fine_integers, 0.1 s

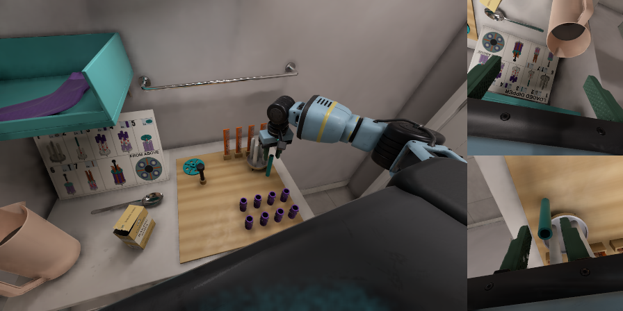R 503 -355 131, 1 -1 -100, 15 99 -1, 39. L 355 348 431, 42 0 -91, 0 100 0, 110. Base. Camera 90 -30 642, 65 -26 -71, -37 -93 0
50251,-35481,13132,2386,31244,-101,3919,35536,34797,43097,-12,27054,-5,11000,0,0,0

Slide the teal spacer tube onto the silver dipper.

50250,-35481,12732,2380,31242,-110,3919,35531,34804,43102,-12,27052,-5,11000,-3,17,0
